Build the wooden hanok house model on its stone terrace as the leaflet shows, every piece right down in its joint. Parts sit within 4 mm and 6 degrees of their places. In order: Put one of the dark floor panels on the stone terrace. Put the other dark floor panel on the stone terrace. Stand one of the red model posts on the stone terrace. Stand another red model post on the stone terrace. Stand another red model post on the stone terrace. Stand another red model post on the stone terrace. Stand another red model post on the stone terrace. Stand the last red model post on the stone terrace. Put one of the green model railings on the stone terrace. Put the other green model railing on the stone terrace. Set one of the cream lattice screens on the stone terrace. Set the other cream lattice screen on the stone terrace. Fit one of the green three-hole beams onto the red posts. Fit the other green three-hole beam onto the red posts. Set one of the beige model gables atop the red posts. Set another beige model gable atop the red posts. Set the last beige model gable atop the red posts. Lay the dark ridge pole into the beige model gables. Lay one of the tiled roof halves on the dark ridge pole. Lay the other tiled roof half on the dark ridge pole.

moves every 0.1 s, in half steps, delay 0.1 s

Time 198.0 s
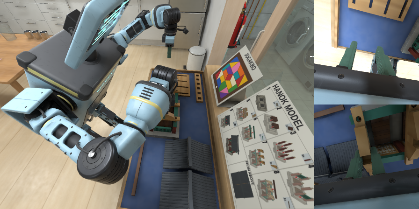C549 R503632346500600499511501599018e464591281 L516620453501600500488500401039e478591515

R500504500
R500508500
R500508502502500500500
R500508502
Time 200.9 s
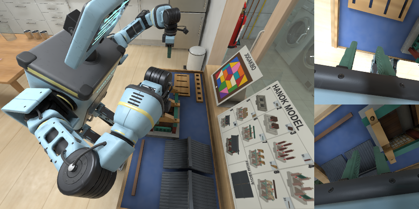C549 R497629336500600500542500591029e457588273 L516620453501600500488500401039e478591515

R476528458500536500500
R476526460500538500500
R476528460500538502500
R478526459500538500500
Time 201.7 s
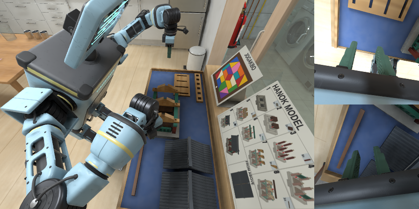C549 R486641319500600500584500555029e442594258 L516620453501600500488500401039e478591515

R476526460500538500500
R476528460500536500500e459508475
R476528460500536502500
R476524460500536500500
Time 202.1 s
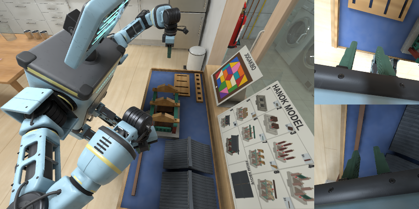C549 R481646310500600500596500529029e432597252 L516620453501600500488500401039e478591515

R476526460500538500500
R476528460500538500500
R478540461500534500500
R482560469500528500500
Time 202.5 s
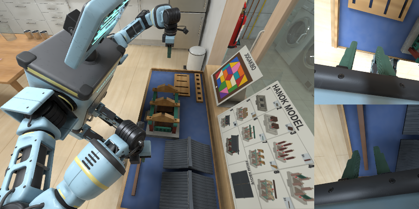C549 R476652301500600500600500502029e422600248 L516620453501600500488500401039e478591515

R488566480500518500500
R494554489500508500500
R497534496e498508500
R500514500e502500502
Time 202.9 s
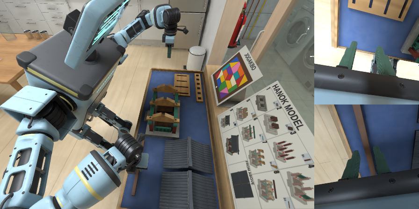C549 R473665298500600501600500490029e416606246 L516620453501600500488500401039e478591515

Re502498502
hold
R500500500
R500508500500502500500
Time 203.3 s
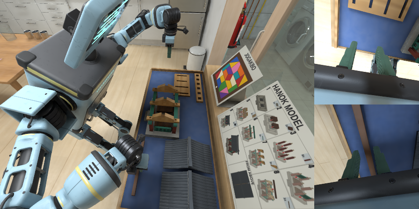C549 R473665298500600500600500490029e416605246 L516620453501600500488500401039e478591515

R500522502
R500532502
R500536500
R502526500
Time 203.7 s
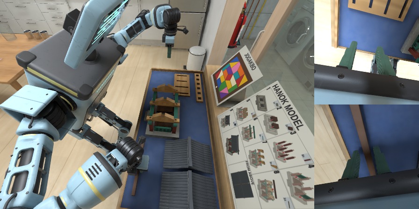C549 R474670298500600500599500489029e417607246 L516620453501600500488500401039e478591515

R500512500
hold
hold
R500500500500500500471
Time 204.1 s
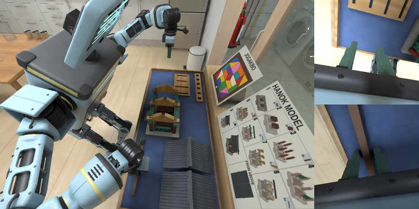C549 R474673298500600500599500489029e417608246 L516620453501600500488500401039e478591515

hold
hold
hold
R500492500
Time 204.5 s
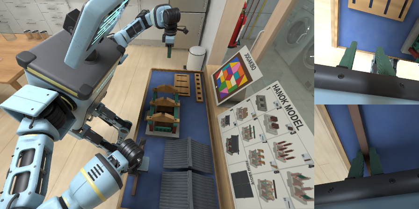C549 R474673298500600500599500489013e417608246 L516620453501600500488500401039e478591515

R500474500
R500452500
R500430500e498472498
R500414502e500462500
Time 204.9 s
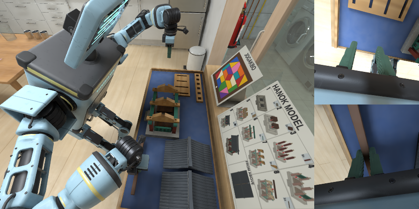C549 R474666298500600500599500489013e417607246 L516620453501600500488500401039e478591515

R499402504
R504400511
R510406522
R520414541
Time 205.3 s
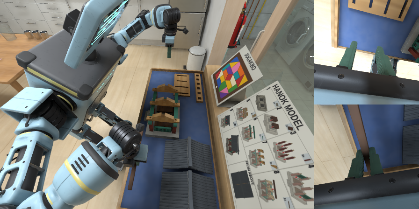C549 R474645300500600500599500489013e417599246 L516620453501600500488500401039e478591515

R530428561e567458530
R537446576e577454540
R539462584
R541470588
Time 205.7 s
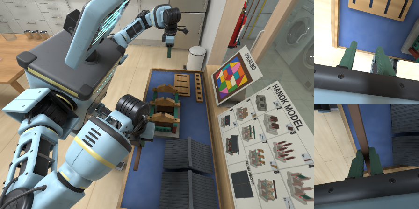C549 R481631313499600500599500489013e431590253 L516620453501600500488500401039e478591515

R541474588
R544474589
R543474587e567468571
R542474590
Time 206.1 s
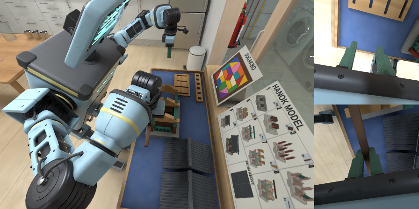C549 R490625332499600500599501489013e448584266 L516620453501600500488500401039e478591515

R541474588
R542474592
R544476591
R538494582e540486580
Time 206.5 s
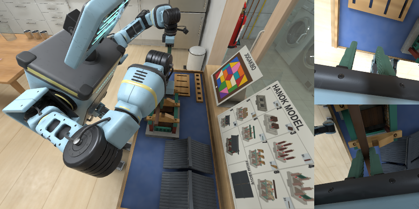C549 R499620351499600499599501489013e461579283 L516620453501600500488500401039e478591515

R531524565e529502557
R520542541e521514535
R510544518
R503530506
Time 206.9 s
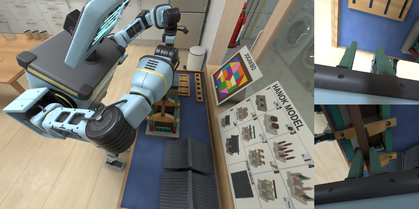C549 R505625364500600499599500489013e468579296 L516620453501600500488500401039e478591515

R500514500
hold
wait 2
R500502500
R500506500500502502500
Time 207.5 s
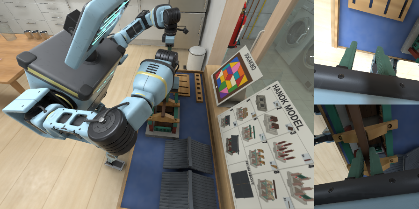C549 R505628364500600500599500489013e469581296 L516620453501600500488500401039e478591515

R500510500
R500510500
R500508500
R500506500
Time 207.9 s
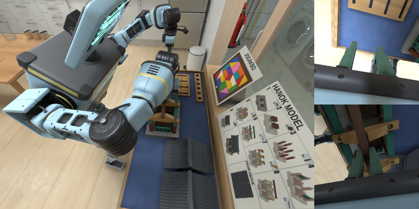C549 R505629364499600500599501488013e469582296 L516620453501600500488500401039e478591515

R500506500
R500508500
R500510500
R500510500
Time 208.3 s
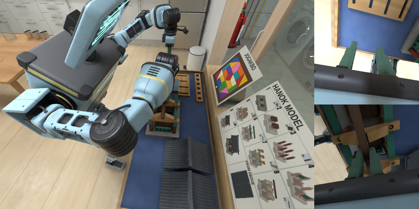C549 R505631364499600500599501488013e470583296 L516620453501600500488500401039e478591515

R500510500
R500510500
R500508500
R500504500
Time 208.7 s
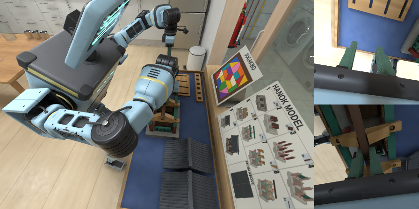C549 R505633364499600500599501488013e470584296 L516620453501600500488500401039e478591515

hold
hold
R500502500500500500512
hold
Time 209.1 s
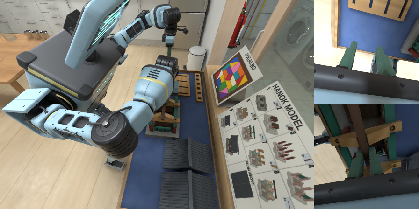C549 R505633364499600500599501488014e470584296 L516620453501600500488500401039e478591515

hold
hold
R500488500
R500468500
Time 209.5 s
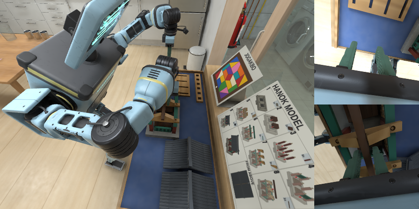C549 R505633364499600500599501488025e470584296 L516620453501600500488500401039e478591515

R508458486
R519460462
R533478437
R542506421e484510460
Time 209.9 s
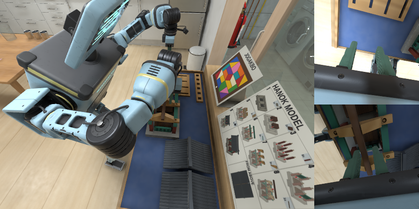C549 R508625359499600500599501488025e469581294 L516620453501600500488500401039e478591515

R546528414500500500503e484516458
R546534414
R548532413
R546530414
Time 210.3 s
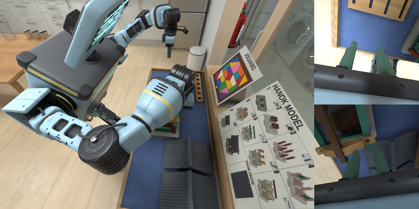C549 R518631340499600500599501488028e465585286 L516620453501600500488500401039e478591515

R546532414
R548532413
R544536422500500498503e495518487
R536544434e498518490
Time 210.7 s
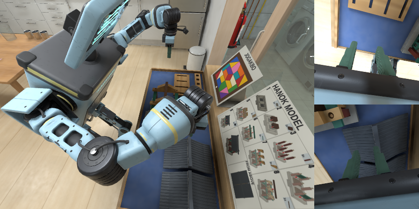C549 R528637322499600500599501488028e464590281 L516620453501600500488500401039e478591515

R524546457
R512544477
R505528493
R500514500
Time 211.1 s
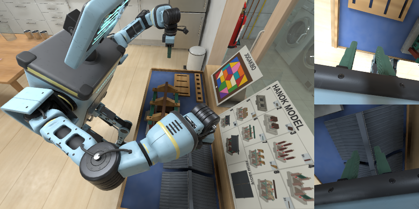C549 R532647314499600500599501489031e463595279 L516620453501600500488500401039e478591515

hold
R500500500
hold
R500506500498498500500
R500518500
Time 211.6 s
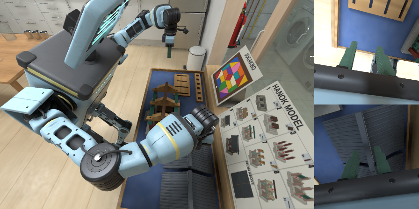C549 R532648314500600500599500489031e463596279 L516620453501600500488500401039e478591515

R500532502
R500540500
R500540500
R500534500
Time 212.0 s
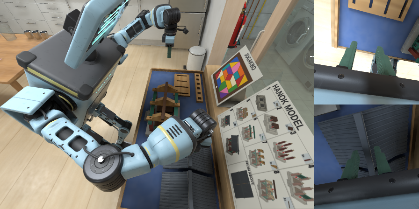C549 R532655314499600499599500490031e464599279 L516620453501600500488500401039e478591515

R500524500
hold
hold
R500500500500500498469
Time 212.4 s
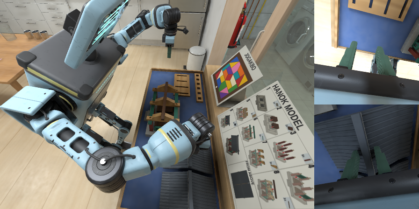C549 R532659314500600499599500490031e464602279 L516620453501600500488500401039e478591515

hold
R500500500500500500500
hold
R500496500
R500482500e500482502
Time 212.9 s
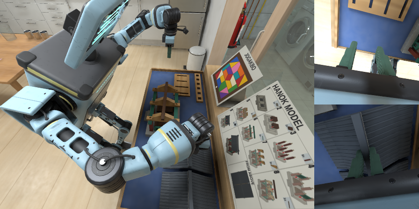C549 R532659314500600499599500490014e464602279 L516620453501600500488500401039e478591515

R500462500
R500436502
R500416502
R500402500
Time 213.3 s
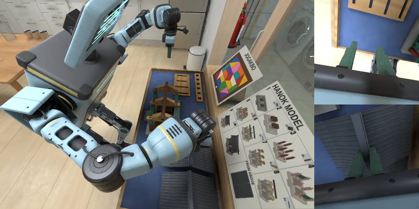C549 R532651314500600499599500490014e464597279 L516620453501600500488500401039e478591515

R500398500
R498394500e501448518
R498396502e498442523
R499396504
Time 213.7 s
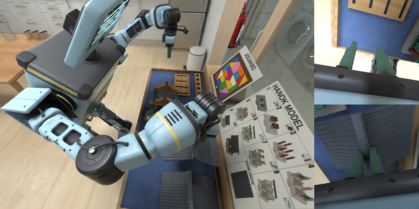C549 R532630314500600499599500490014e464587282 L516620453501600500488500401039e478591515

R494398509
R481410526
R465430550e490460514
R450466569e482460501
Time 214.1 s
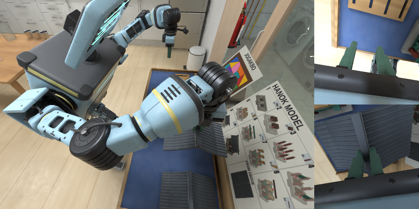C549 R531609317500600499599500489014e463577287 L516620453501600500488500401039e478591515

R442498578e482474493
R440520581e490492492
R442528580e497500496
R441530583502500502500e503500504
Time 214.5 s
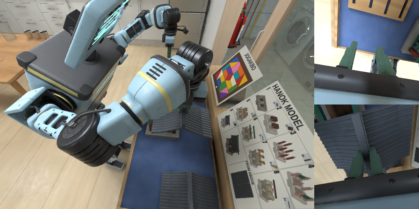C549 R519606332501600499599499489014e460571287 L516620453501600500488500401039e478591515

R442532580e506502509
R448540569e508506509
R461548552e512512508
R477548531e511516504
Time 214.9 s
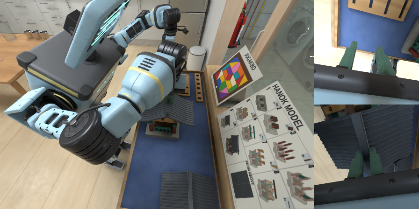C549 R507613349500600499599500489014e461572288 L516620453501600500488500401039e478591515

R492540514e506514499
R498522502e504510499
R500506500
hold
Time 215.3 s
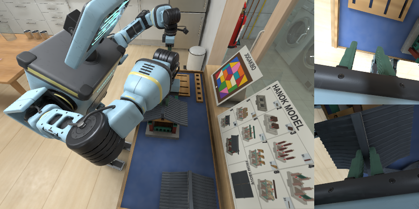C549 R504622353500600500599500489014e463574288 L516620453501600500488500401039e478591515

hold
hold
R500504500
R500508500
R500508500498502500500
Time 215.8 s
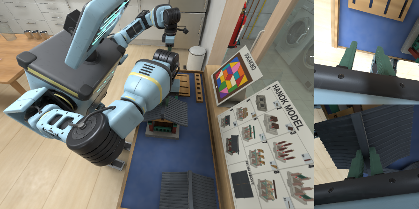C549 R504622353500600500599500489014e463575288 L516620453501600500488500401039e478591515

R500506500
R500506502
R500506502
R500506500
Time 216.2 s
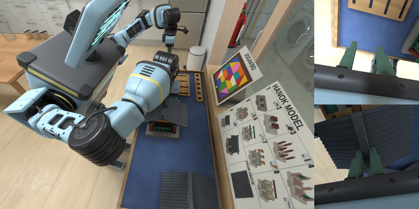C549 R504624353500600499599500488014e463575288 L516620453501600500488500401039e478591515

R500506500
R500508500
R500508500
R500510500
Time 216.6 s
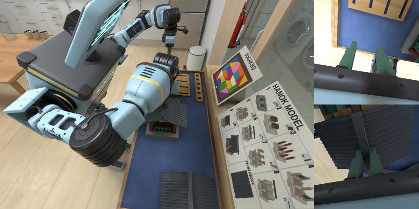C549 R504626353500600499599500488014e464576288 L516620453501600500488500401039e478591515

R500508500
R500504500
hold
R500502500
hold
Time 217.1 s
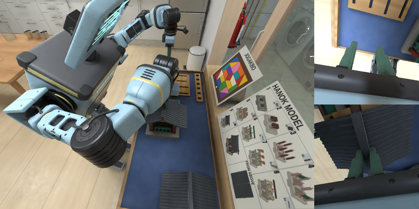C549 R504627353500600499599500488014e464577288 L516620453501600500488500401039e478591515

R500504500500500500511
R500502500
hold
hold
R500496500
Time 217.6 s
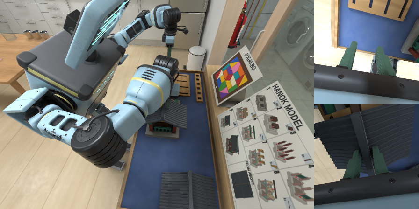C549 R504627353500600499599500488025e464577288 L516620453501600500488500401039e478591515

R500478500
R500456500
R501434496500506500500e487464507
R502430487500514500500
